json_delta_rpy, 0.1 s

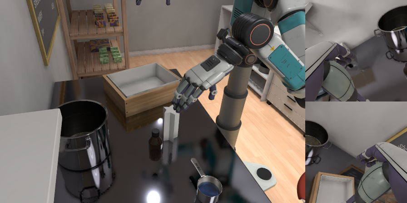R 447 58 510, 0 0 -100, 100 0 0, 93, tips 15 -10 122, 21 103 119, 4 105 123, -13 105 119, -28 101 98. L 380 495 352, 6 -8 -99, -96 -27 -4, 93, tips 15 10 122, 21 -103 119, 4 -105 123, -13 -106 119, -28 -102 98. Camera 546 1017 718, -8 -82 -57, -100 10 0

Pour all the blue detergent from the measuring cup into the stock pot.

{"left": {"position": {"x": -8.1, "y": 6.9, "z": -17.1}, "rotation": {"roll": -1.1, "pitch": -0.3, "yaw": 3.8}}}
